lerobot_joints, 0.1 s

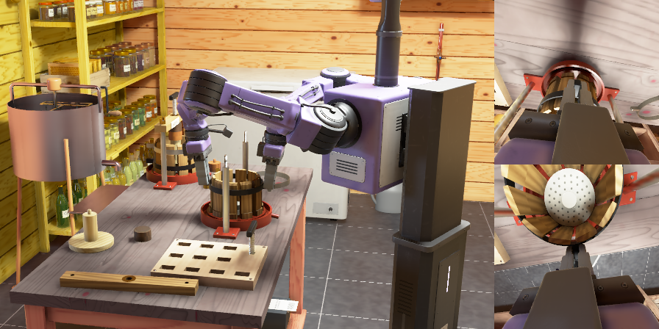R joints 95 -3 85 102 -64 -98 104, 325 143 114, 11 6 -99, 53 -85 1, 11. L joints 123 49 47 102 -40 -85 96, 487 245 112, -11 -7 -99, 53 -85 0, 11. Torso joints 699. Base. Camera -875 1520 712, 65 -70 -28, -73 -68 0
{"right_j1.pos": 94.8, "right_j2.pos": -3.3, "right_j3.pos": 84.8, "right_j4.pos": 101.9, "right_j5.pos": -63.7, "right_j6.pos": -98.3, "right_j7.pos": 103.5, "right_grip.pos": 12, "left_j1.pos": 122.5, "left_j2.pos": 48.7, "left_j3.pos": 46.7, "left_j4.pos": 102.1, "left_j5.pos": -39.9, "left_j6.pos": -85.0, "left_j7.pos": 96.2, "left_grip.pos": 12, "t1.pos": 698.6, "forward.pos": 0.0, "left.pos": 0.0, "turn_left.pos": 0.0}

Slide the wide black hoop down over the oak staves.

{"right_j1.pos": 94.6, "right_j2.pos": -3.5, "right_j3.pos": 84.3, "right_j4.pos": 101.9, "right_j5.pos": -64.4, "right_j6.pos": -97.8, "right_j7.pos": 103.5, "right_grip.pos": 0, "left_j1.pos": 122.1, "left_j2.pos": 48.6, "left_j3.pos": 46.5, "left_j4.pos": 102.0, "left_j5.pos": -40.2, "left_j6.pos": -84.5, "left_j7.pos": 96.0, "left_grip.pos": 0, "t1.pos": 698.6, "forward.pos": -0.2, "left.pos": 0.0, "turn_left.pos": 0.0}
